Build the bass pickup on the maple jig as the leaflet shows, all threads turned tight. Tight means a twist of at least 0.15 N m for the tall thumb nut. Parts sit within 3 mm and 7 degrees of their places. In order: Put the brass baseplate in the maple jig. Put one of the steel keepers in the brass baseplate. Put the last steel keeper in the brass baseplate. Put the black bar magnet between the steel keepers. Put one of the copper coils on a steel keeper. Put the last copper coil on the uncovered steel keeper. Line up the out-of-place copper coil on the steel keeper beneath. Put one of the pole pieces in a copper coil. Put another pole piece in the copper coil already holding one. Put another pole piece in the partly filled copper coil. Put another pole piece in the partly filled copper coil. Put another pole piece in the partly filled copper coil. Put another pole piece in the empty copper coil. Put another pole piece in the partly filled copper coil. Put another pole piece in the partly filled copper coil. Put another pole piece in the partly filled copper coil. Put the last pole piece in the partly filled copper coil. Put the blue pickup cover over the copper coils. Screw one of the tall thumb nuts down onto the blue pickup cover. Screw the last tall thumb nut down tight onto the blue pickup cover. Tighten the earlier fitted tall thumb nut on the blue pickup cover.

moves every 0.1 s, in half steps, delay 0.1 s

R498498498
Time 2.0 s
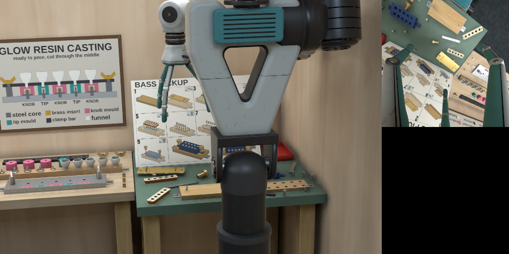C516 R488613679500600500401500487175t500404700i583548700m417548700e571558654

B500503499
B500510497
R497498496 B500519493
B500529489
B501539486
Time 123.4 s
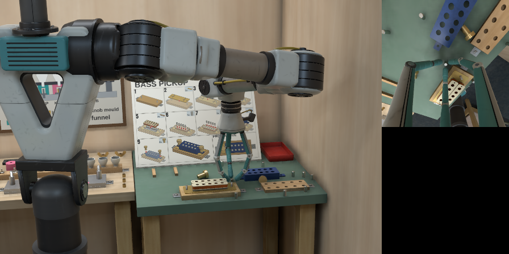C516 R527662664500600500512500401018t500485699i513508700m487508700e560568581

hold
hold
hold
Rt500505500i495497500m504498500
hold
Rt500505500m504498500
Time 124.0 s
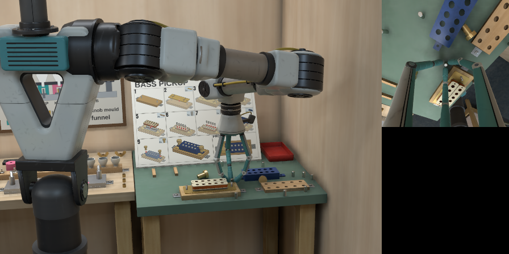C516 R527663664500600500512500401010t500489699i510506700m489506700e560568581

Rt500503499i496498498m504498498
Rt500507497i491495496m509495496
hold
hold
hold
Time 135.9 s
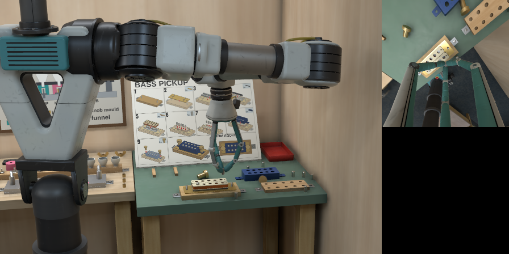C516 R514647643500600500547500412004t500493699i508504699m492505699e565562569

R445528502500488500500
R471522499
hold
hold
hold
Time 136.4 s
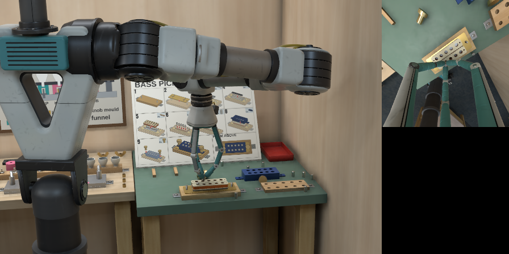C516 R505652643500600500553500415004t500493699i508504699m492505699e563565574

hold
R498498498
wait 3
R499504496
R501510494
R501516494
R499516496
R498514498
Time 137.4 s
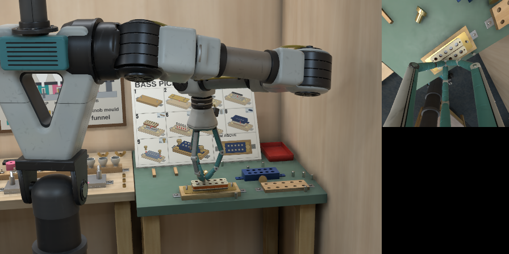C516 R506654643500600500552500415004t500493699i508504699m492505699e563566573

R498512498
hold
hold
hold
hold
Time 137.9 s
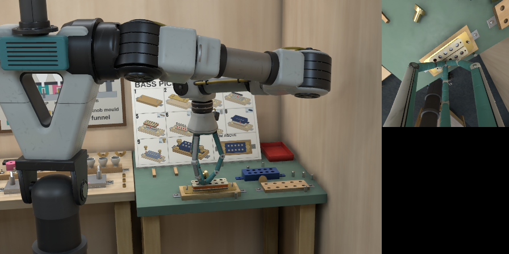C516 R506656643500600500553500415004t500493699i508504699m492505699e563567574

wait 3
Rt500506498i491496497m509496497
Rt500501500i500500501m500500501
Rt500499500i501500500m499500500
Rt500498500i501500500m499500500
Rt500498500i501501499m498501499
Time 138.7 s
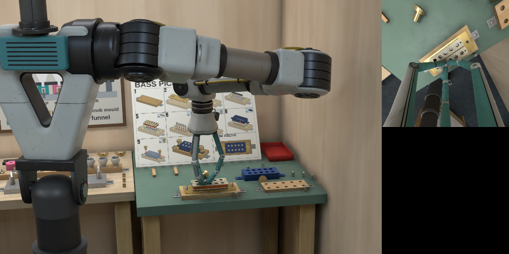C516 R506656643500600500553500415008t500491699i509505699m490506700e563567573

Rt500497499i502501499
R498498498t500497500i503502500m497502500
Rt500496500i502501500m498501500
hold
Ri501500500
hold
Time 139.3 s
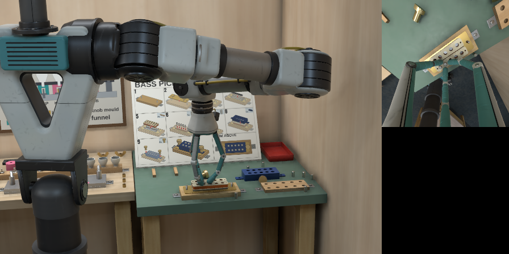C516 R506656643500600500553500415016t500485699i513507699m487507699e563567573

Rm499500500
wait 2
R498480498
R500460500500502498500
R514444518500506498500e504476501
R528440540500510498500e503472507
R549452568500518500500
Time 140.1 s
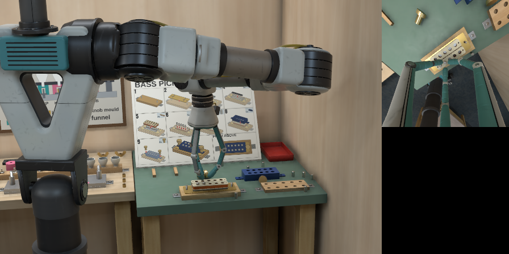C516 R508649645501600500550499414017t500485699i513507699m487507699e563564574

R563470588500522500500
R574484600500526500500
R577492606502528500500
R580494609502528500500
R579496607502528498500
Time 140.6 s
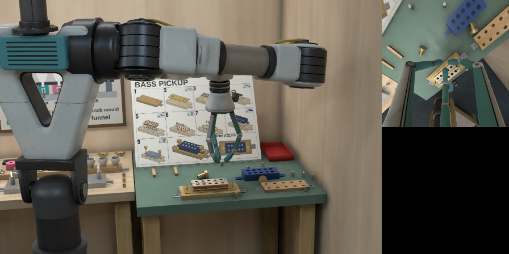C516 R522646665500600499535499406017t500485699i513507699m487507699e560563582

R579498607502528498500
R577500604502528498500
R571508595502526498500e467504561
R560520580502522498500
R546534561502516498500
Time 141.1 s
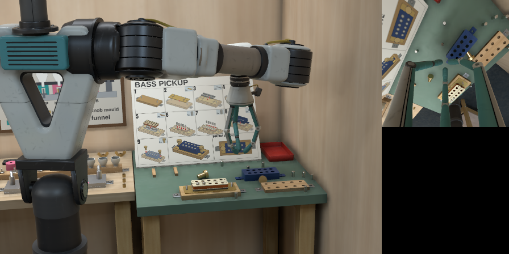C516 R538648686500600499516499401017t500485699i513507699m487507699e554565595

R532544541502512498500
R519546523
R508542509
R500528502
R498514498502500500500
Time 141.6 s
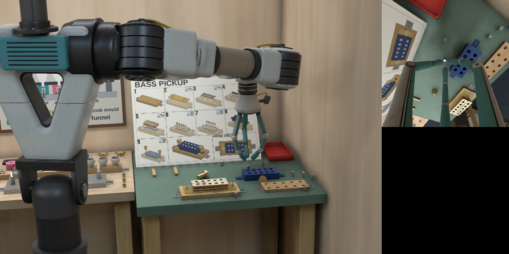C516 R542656691501600499512499401017t500485699i513507699m487507699e550568600

hold
hold
hold
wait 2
R496512499
R496526501
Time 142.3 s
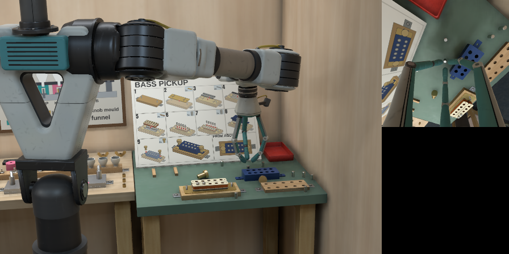C516 R542657691501600500512500401017t500485699i513507699m487507699e550569600

R496534501
R498530500
R500520498
R497508496
hold
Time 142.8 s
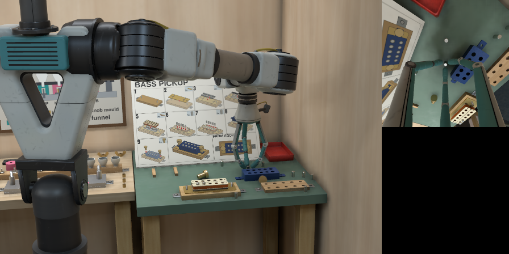C516 R542663691501600500512500401017t500485699i513507699m487507699e549571601

hold
hold
hold
Rt500504500i497498500m504498500
hold
Ri497498500m504498500
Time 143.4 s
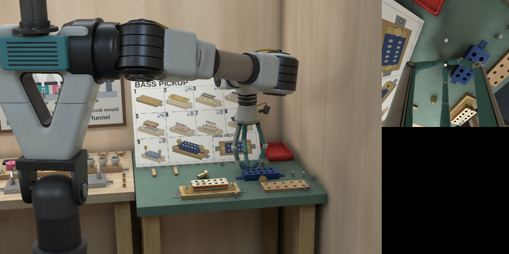C516 R542663691501600500512500401011t500489699i511506699m490506699e549572601

Rt500500501i499500500m501500500
Rt500504499i494497498m506497498
Rt500507498i491496497m508495497
Ri492495497m508495497
hold
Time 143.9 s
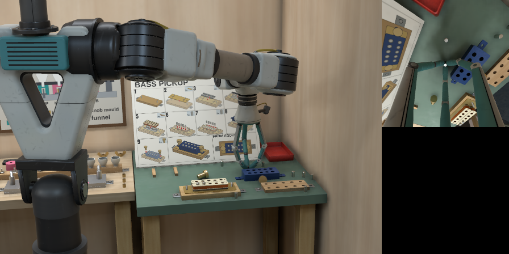C516 R542663691501600500512500401005t500491699i508505699m492504699e549572601

Rm508496497
hold
Rm508497497
hold
hold
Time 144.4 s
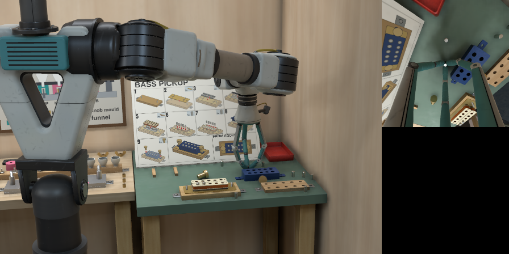C516 R542663691501600500512500401005t500491699i508505699m492504699e549572601

R498478498t500509496i488493495m512494495
R497456496t500512495i485491493m516492493
R492428487500498500500m516491493
R482412471500494500500i485490493m516491493
R463420444500486500500
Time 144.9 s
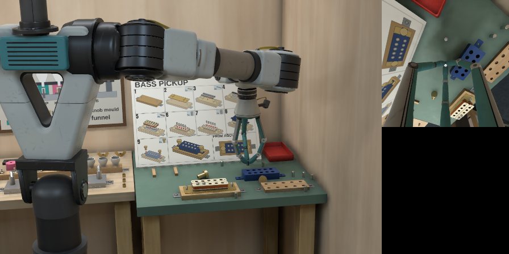C516 R540653689501600500514500401004t500492698i508505698m493504698e551568598

R444438419500478500500e543472435
R430462397500472500500e544474429
R424480386500470502500
R421492381498470502500
R420498379498470502500
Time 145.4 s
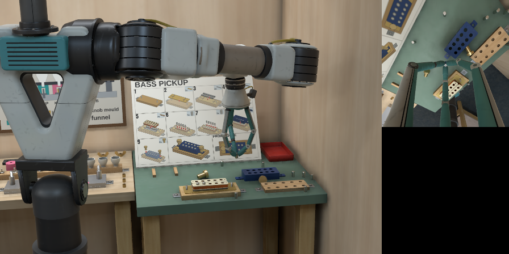C516 R527647669501600501532501405004t500492698i508505698m493504698e560563584

R421498381498470500500
R421500385498470500500
R427504394498472500500
R436512408498476500500
R453522432498482502500
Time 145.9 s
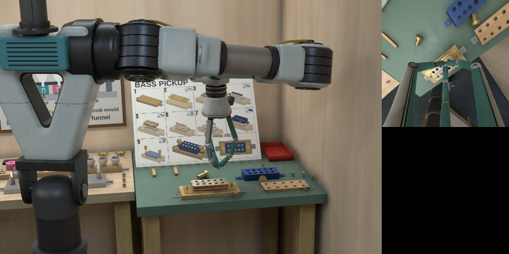C516 R514648649501600501548501412004t500492698i508505698m493504698e564563573

R469528455
R483522477498494500500
R492512489498498500500
hold
Rt500510497i484490493m517491493
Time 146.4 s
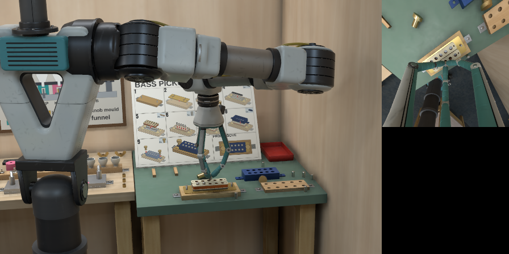C516 R510652643500600500553500415004t500492698i508505698m493504698e564564571

hold
hold
R498498498
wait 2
R498504498
R500512498
R500516498502500498500
